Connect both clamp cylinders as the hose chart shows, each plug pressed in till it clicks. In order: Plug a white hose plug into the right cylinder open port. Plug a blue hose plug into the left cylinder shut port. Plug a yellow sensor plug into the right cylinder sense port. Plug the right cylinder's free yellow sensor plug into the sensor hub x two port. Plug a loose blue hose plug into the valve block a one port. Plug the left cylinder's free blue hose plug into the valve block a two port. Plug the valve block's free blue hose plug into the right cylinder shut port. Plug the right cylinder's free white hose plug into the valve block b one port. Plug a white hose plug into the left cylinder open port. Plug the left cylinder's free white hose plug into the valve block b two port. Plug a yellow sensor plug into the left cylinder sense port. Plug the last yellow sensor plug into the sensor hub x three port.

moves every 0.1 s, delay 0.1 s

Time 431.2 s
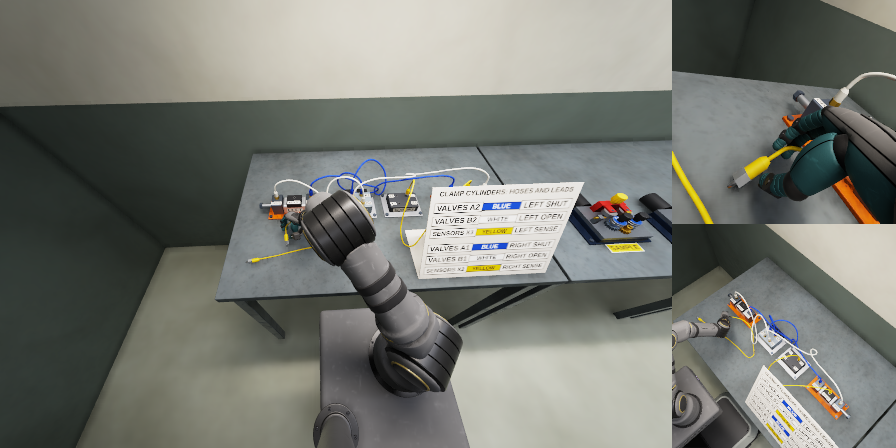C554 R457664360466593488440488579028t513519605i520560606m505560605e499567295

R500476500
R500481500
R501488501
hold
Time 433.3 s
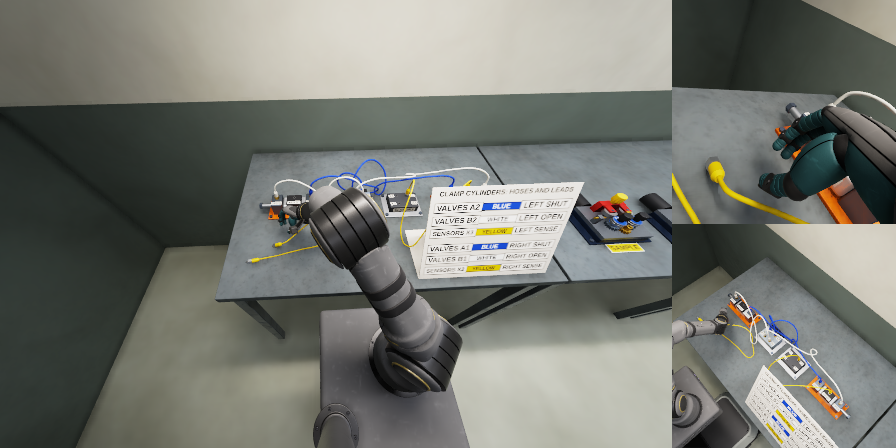C554 R456657360467594489440488579027t513519605i520559606m505559605e502562292

R485500486506518483500
R481502481506522480500
R480504478507523479500
R481505479508525478500
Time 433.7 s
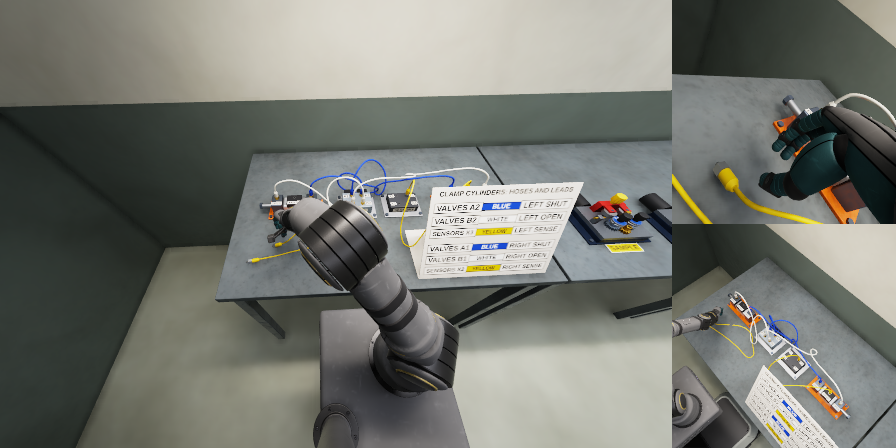C554 R451657356484599500456493590025t513520605i520558606m505558605e500560284

R482507480510526478500
R486507482511527478500
R489506485511527478500
R494504490511524481500
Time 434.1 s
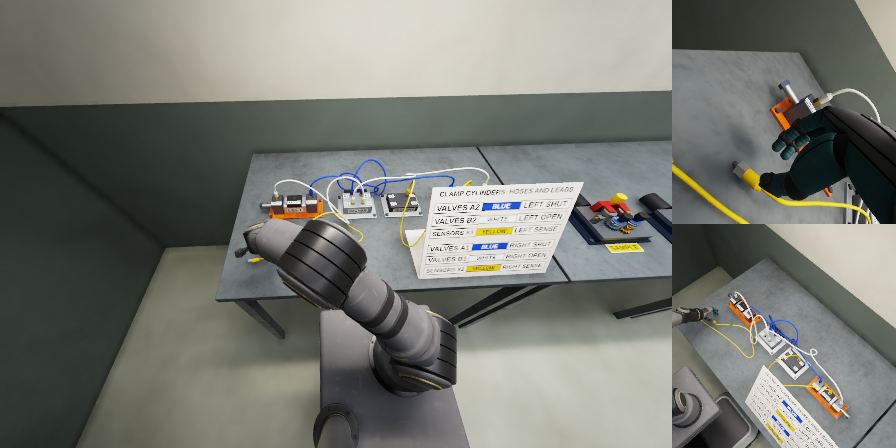C554 R447659350510599511482491598025t513520605i520558606m505558605e494563280

R497503494509520485500
R500502497506513490500
hold
hold
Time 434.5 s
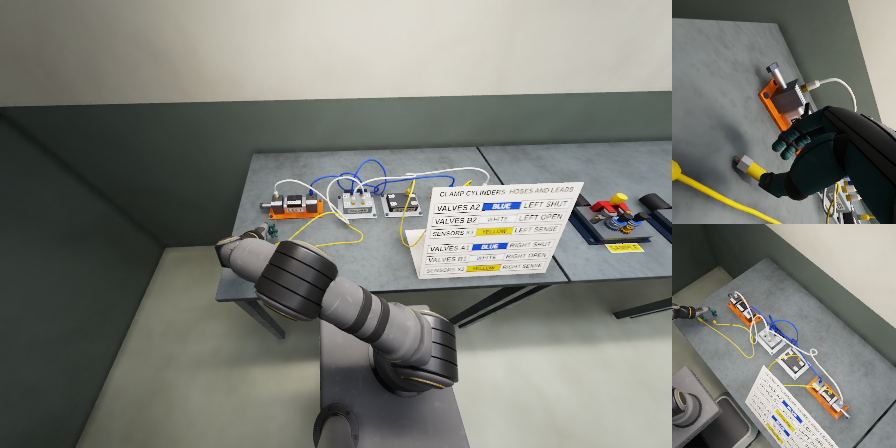C554 R446660349529594516500483599025t513520605i520558606m505558605e486571278

hold
hold
hold
R502504501
R504509502500499501500
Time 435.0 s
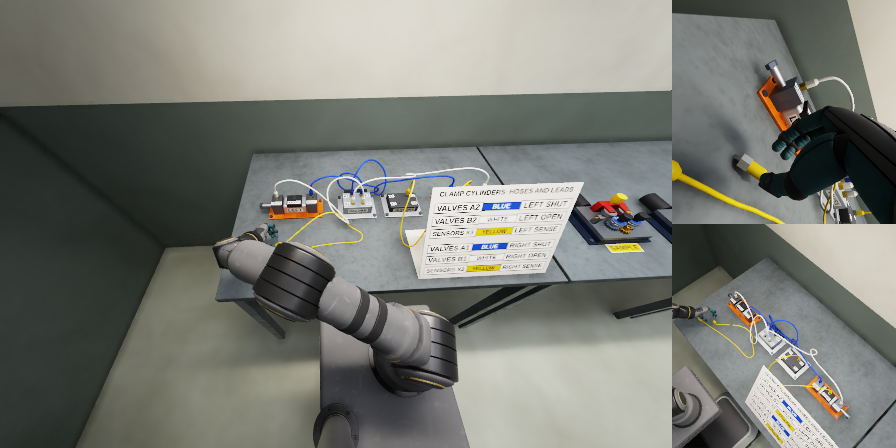C554 R446660348530594516501483598025t513520605i520558606m505558605e485572278

R505514503
R506516504
R505515504
R505512503
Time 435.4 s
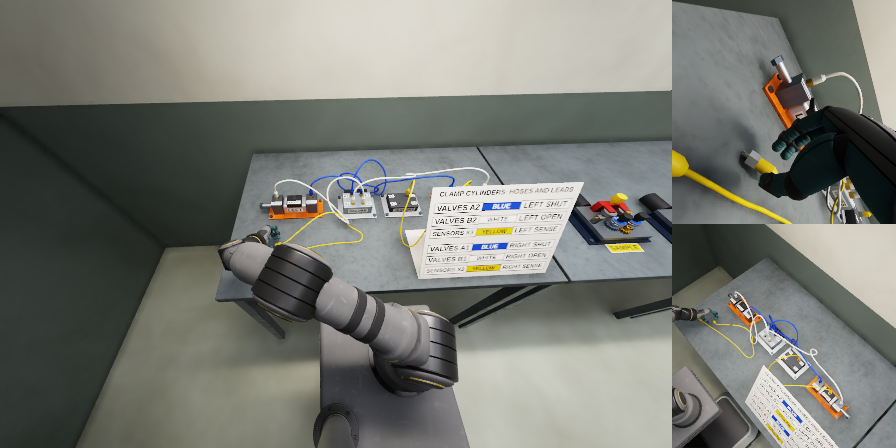C554 R447664349530594516501483598025t513520605i520558606m505558605e484574278

R503508502
hold
R502502501
hold
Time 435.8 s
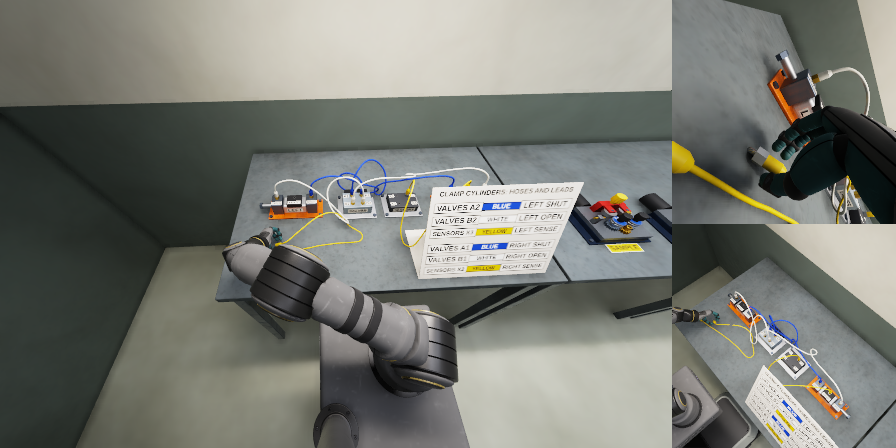C554 R448668350529594516501483598025t513520605i520558606m505558605e483575279

hold
hold
Rt500503500i500496500m500497500
Rt500505500i500494500m500495500
Ri500494500m500495500
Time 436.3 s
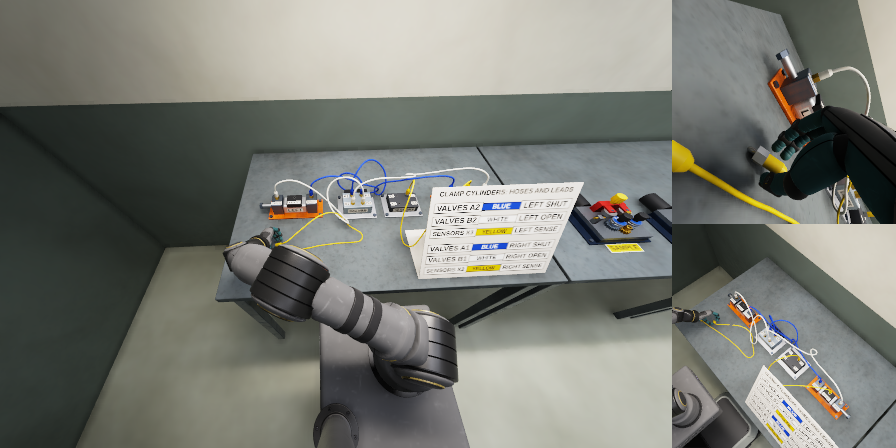C554 R448668350529594516501483598022t513521605i520556606m505557605e483575279

Rt500505500i500494500m500495500
Rt500504500i500494500m500495500
Rt500504500i500494500m500495500
Rt499500500i500498500m500494500
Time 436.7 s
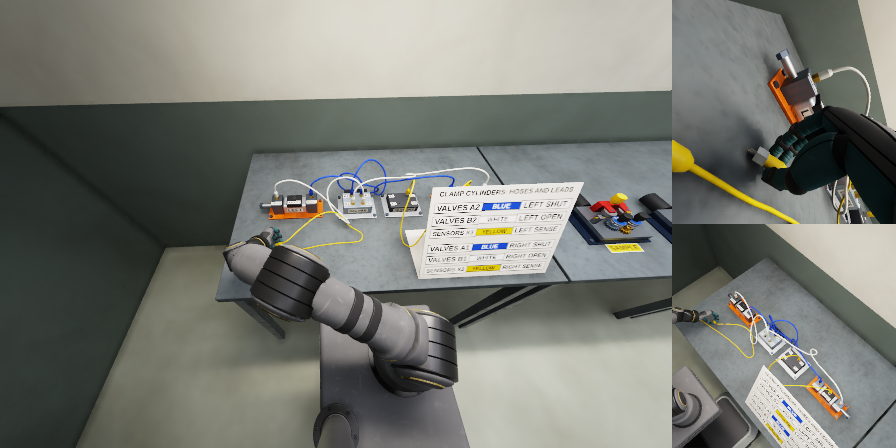C554 R448668350529594516501483598012t513526605i520549606m505551606e483575279

Rt500505499i500496499m500498499
Rt501515495i499493497m500495497
Rt502523491i498489495m499492495
Rt503524490i497489495m499490495
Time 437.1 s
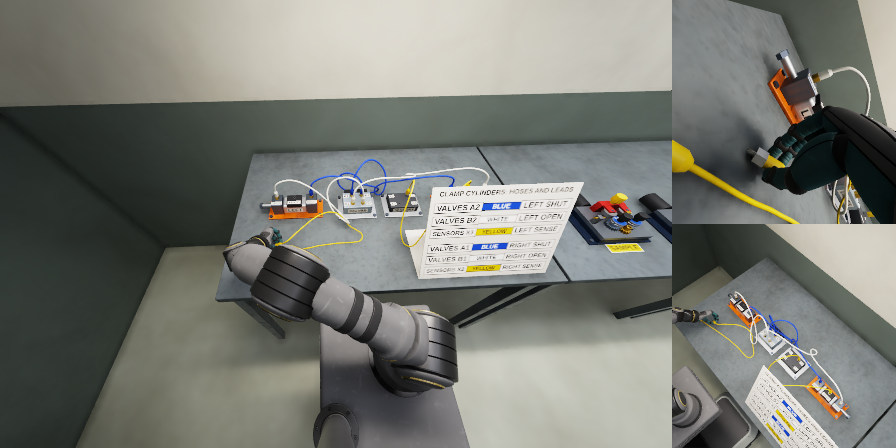C554 R448668350529594516501483598009t513527605i520547606m506549605e483575279

Ri497488495m499489495
hold
R500497500i498487495
R500494500
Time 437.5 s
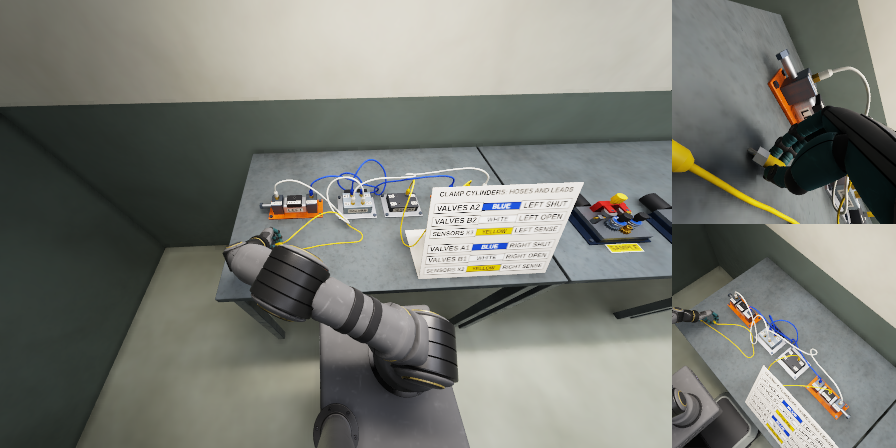C554 R448668350529594516501483598008t513528604i519548606m505549605e483575279

R501490500
R501489501
R501491501
hold
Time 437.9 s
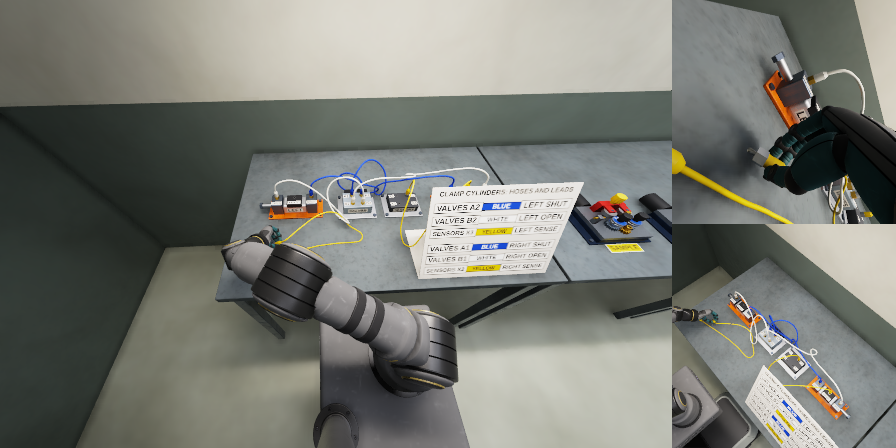C554 R448665350529594516501483598008t513528604i519548606m505549605e484574279

hold
hold
hold
R501496502497496501500
R501492504492491501500
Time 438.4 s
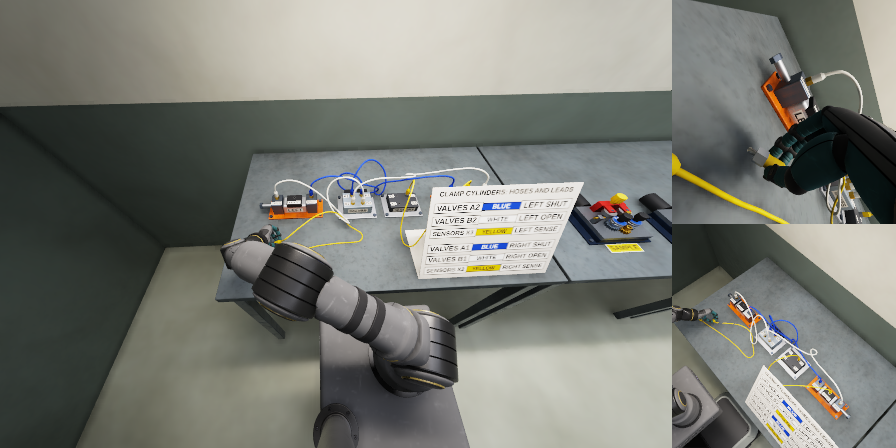C554 R448664350529594516501483599008t513528604i519548606m505549605e484573278

R502488507487484502500
R503485510485478502500
R504482512485474504500
R505480514488471505500
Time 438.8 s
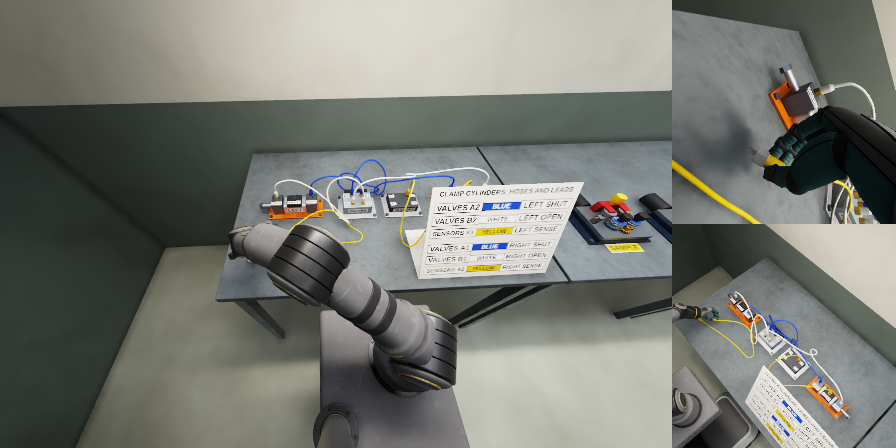C554 R448661352526596508483496598008t513528604i519548606m505549605e489568282

R506478517492470505500
R507478519496469505500
R508479522501469505500
R509480524506469504500
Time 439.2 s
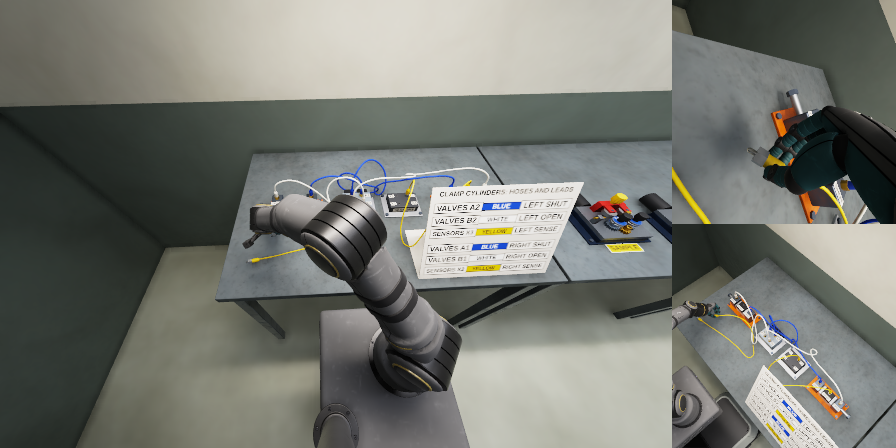C554 R450654357518598507451503587008t513528604i519548606m505549605e501561288

R510482525510469503500
R511484526513471502500
R512487527516473500500
R511490527519474499500
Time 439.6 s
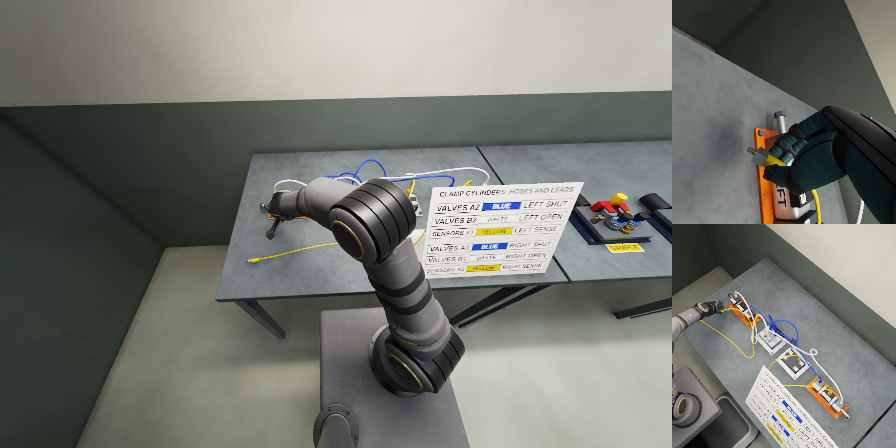C554 R452649365510597523425493565008t513528604i519548606m505549605e510558292

R510493526521476497500
R510494525523478496500
R509495525524480495500
R509495525526482494500
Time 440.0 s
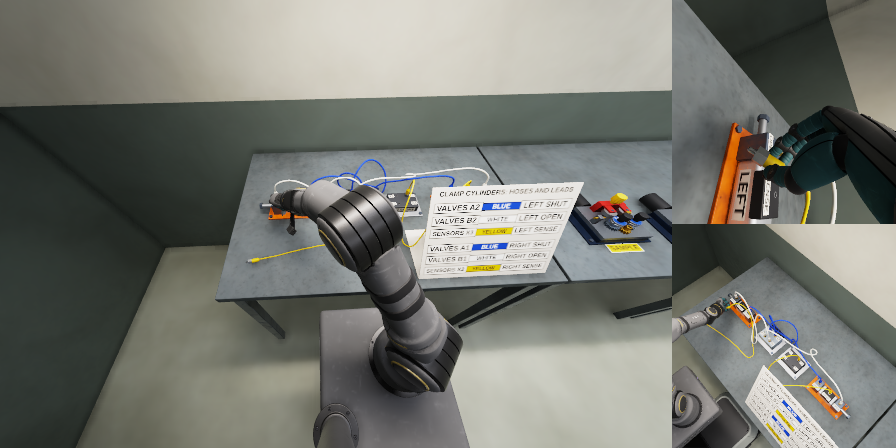C554 R455647374504589546410484540008t513528604i519548606m505549605e506559290

R508498524527484493500t501522491i498486494m500489494
R508500523528486493500
R507502523529488492500
R506503522530490491500
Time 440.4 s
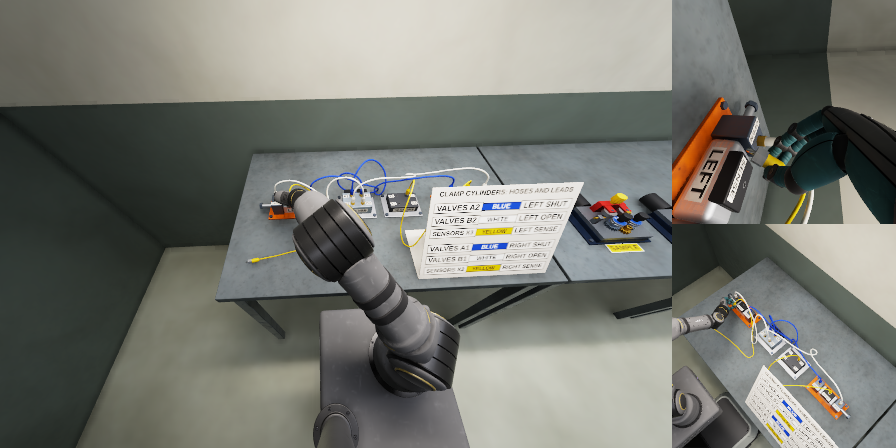C554 R457646383500571570403482518008t513528604i521547606m507549605e497564289

R505504521530493489500
R505505520529496489500e469536497
R504505517526498490500
R503504513521500492500
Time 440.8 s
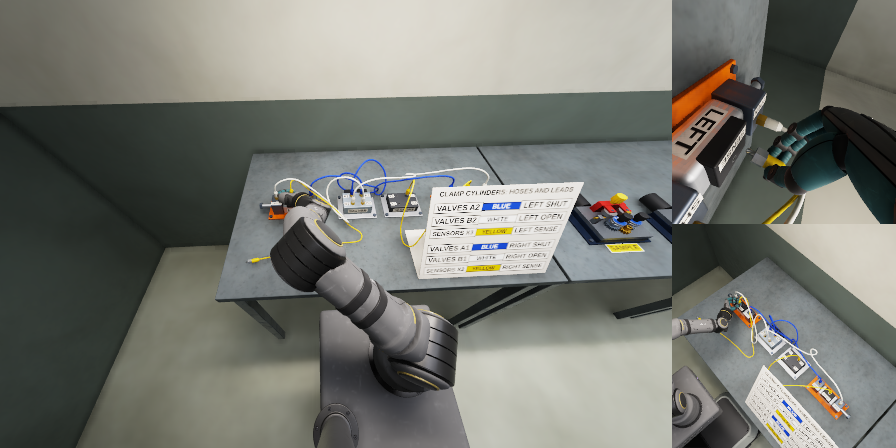C554 R459646389500548588401489506008t513528604i521547606m507549605e488573289

R502502508513500495500
R502501504
Rt503522491
R501500500501500500500
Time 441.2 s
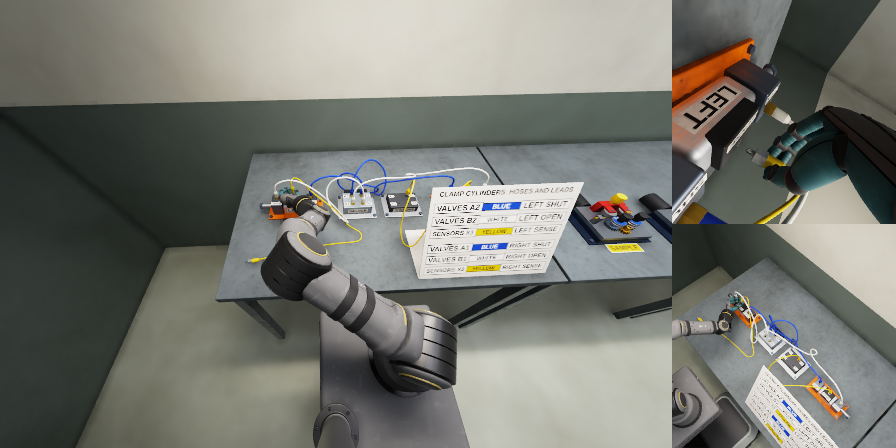C554 R460647393503532595400496504008t513528604i521547606m507549605e483581288

hold
R501500500
hold
R501501501
R500502501501500501500
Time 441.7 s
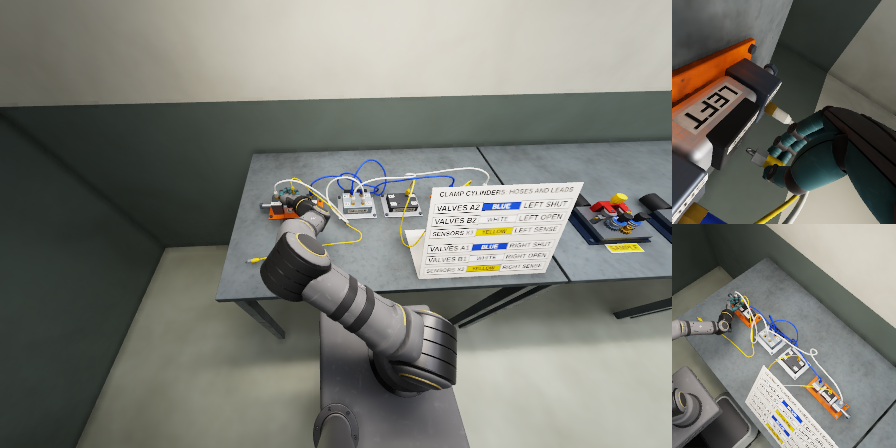C554 R459647393503531595400496504008t513528604i521547606m507549605e483581288

R500503500502500502500
R500503500
R500504500501500502500
R500504500
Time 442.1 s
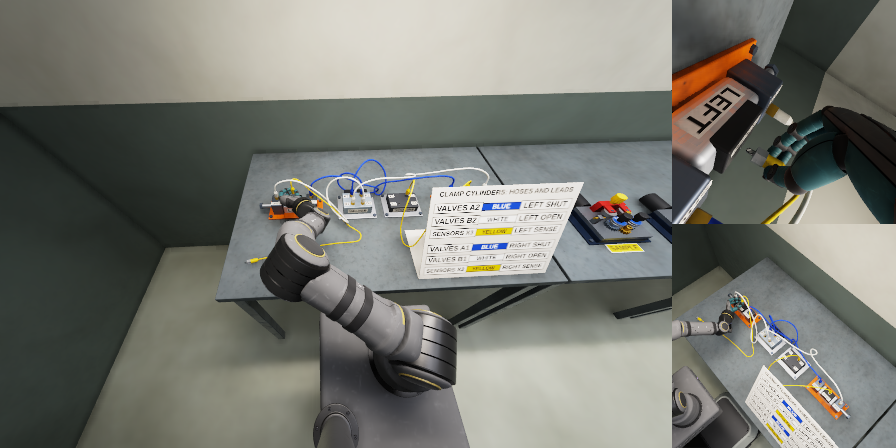C554 R459648393502529596400494504008t513528604i521547606m507549605e482583288

R501504500
R501503501
R501503501t504522491
R501503501
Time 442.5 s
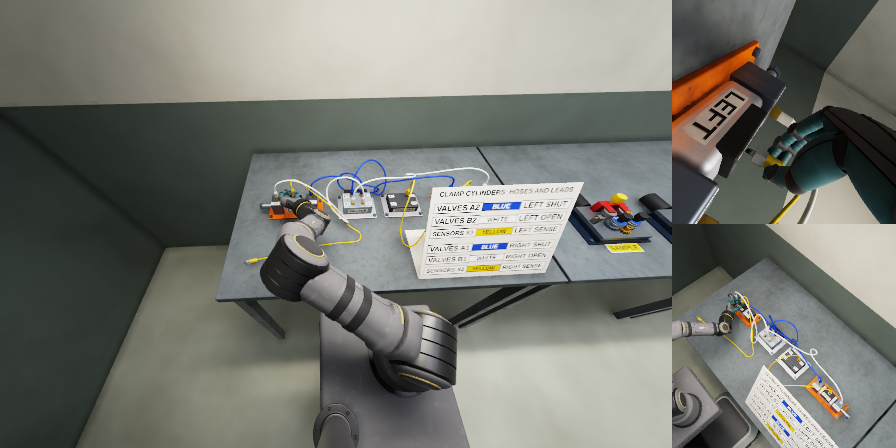C554 R459649393502529596400493504008t513528604i521547606m507549605e482584289

R501503500
hold
hold
hold
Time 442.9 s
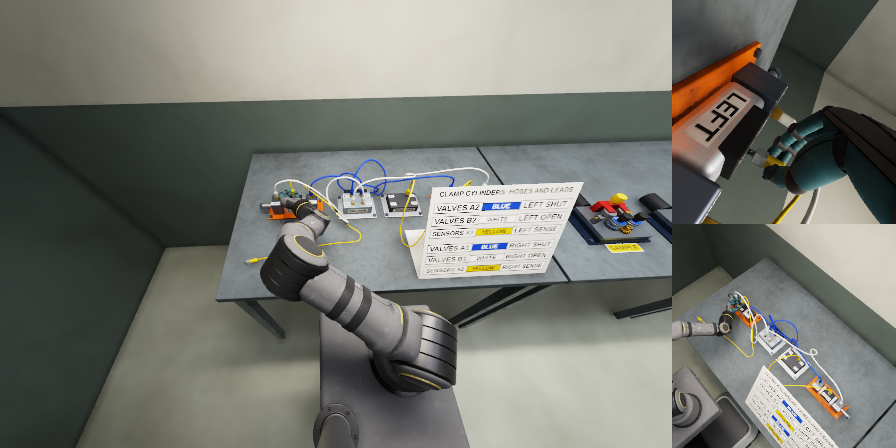C554 R459650393502529596400493504008t513528604i521547606m507549605e481584289

R502503501
hold
R502505501
R502506501
R502507501
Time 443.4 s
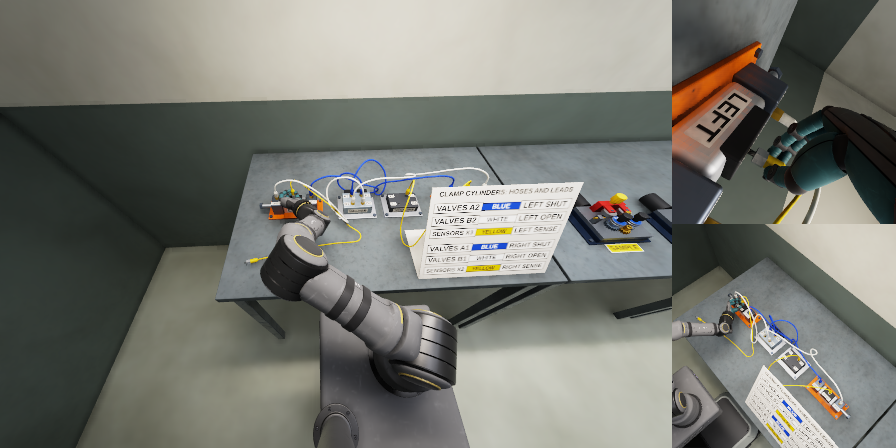C554 R459650393502529596400493504008t513528604i521547606m507549605e481585289

R503507501t506523491m498488494
hold
hold
hold
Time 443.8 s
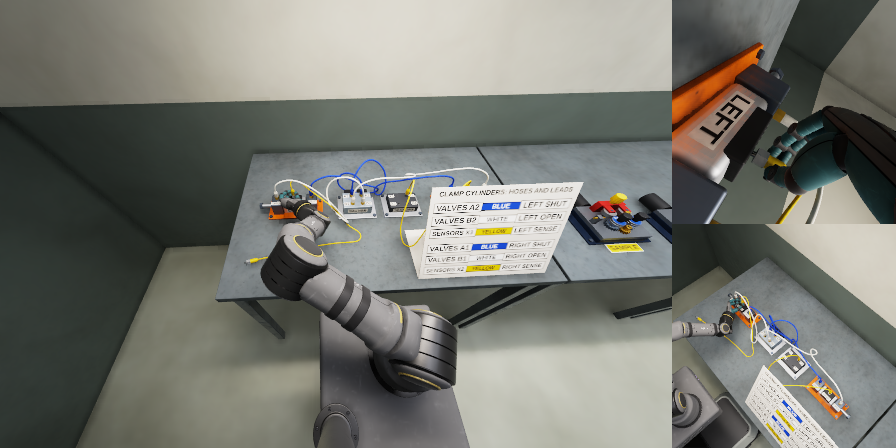C554 R459651393502528596400493504008t513528604i521547605m507549605e481586290

hold
R503506502
R503507502
hold
R503508501
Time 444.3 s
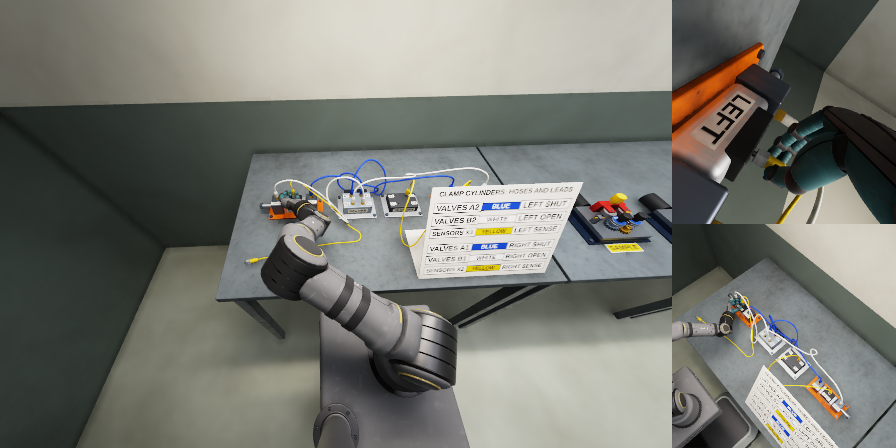C554 R459651394501528596400493504008t513528604i521547605m507549605e481586290

R503509501
Rt508523491
hold
hold
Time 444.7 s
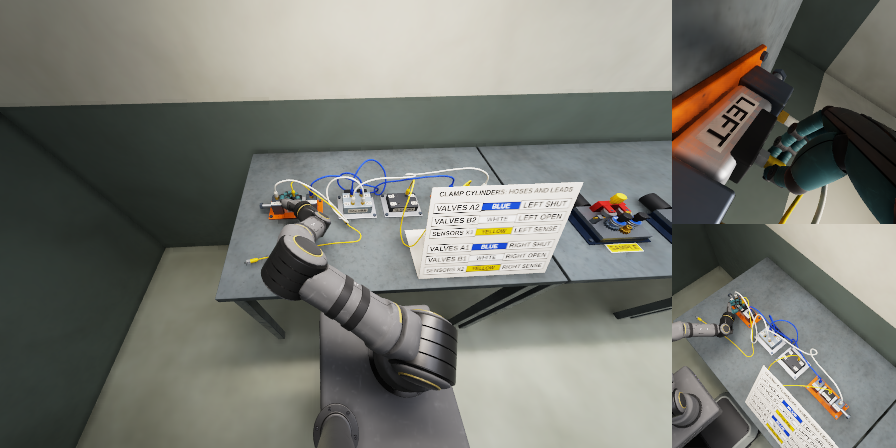C554 R459652393502528596400493504008t513528604i521547605m507549605e481586290

hold
R502503502
R502502501
R501500501
R501498501
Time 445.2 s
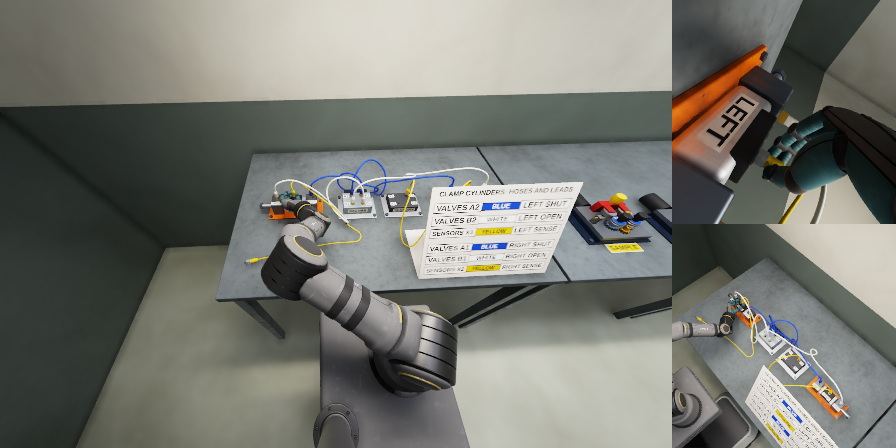C554 R459652393502528596400493504008t514528604i521547605m507549605e481586290

R501497501
R501496501
hold
hold
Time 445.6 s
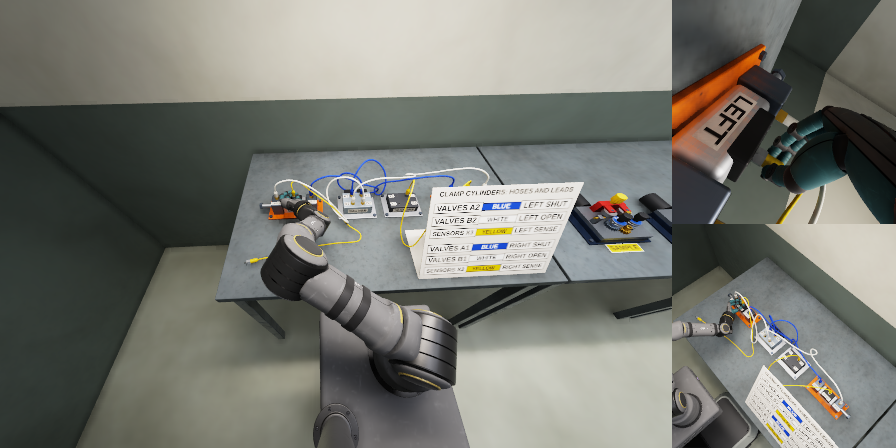C554 R459651393502529596400494504008t515527605i521547605m507548605e481585289

hold
R501498500t503518493i497491496m498491495
R501499500t501506498i499497499m499497499
Rt500499500i500501500m500501500
R501500500t500499500m500502500
Rt500499500i500502500m501502500
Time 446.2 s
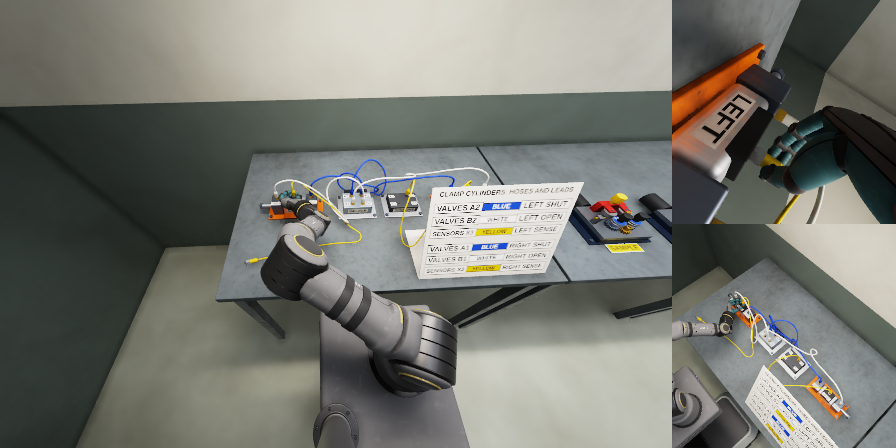C554 R459651393502529596400493504010t516525605i521548606m507549605e482585289

R501500498t500498500i500502500m500502500
R501500493t499495500i500507500m500506500
R501499487t498494500i500509500m499507500
R500497479499501501500t498497500i499507500m499506500
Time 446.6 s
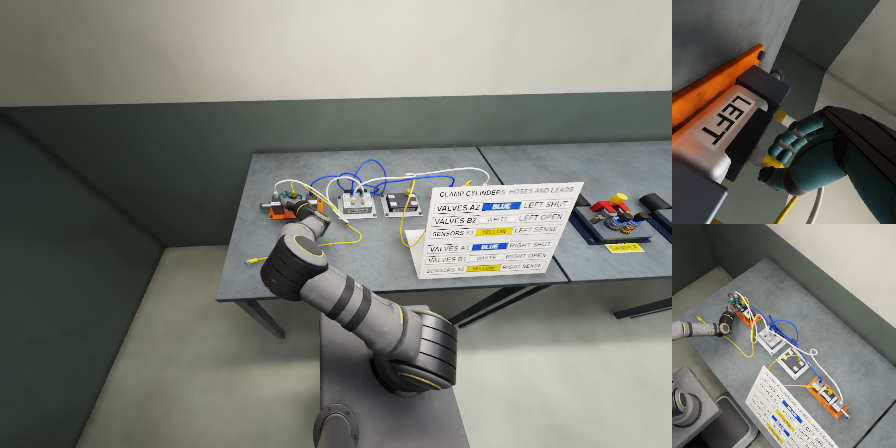C554 R459651392502529596400493504016t516523605i521551606m507552605e481585289

R500495474499501502500t498500500m499503500
R500495478m499501500
Rt499501500
hold
